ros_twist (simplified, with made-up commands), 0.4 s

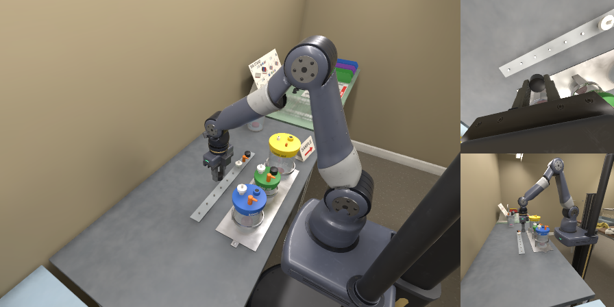R 481 13 996, 0 0 -100, -15 -99 0, 29. Base. Camera 114 561 1636, 39 -67 -63, -86 -52 2

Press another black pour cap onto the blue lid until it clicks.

twist: {linear: {x: -0.170, y: 0.017, z: 0.196}, angular: {x: 0.00, y: -0.01, z: 0.15}}
gripper: {position: 0.019}
cmd_vel: {linear: {x: 0.000, y: 0.000}, angular: {z: 0.000}}
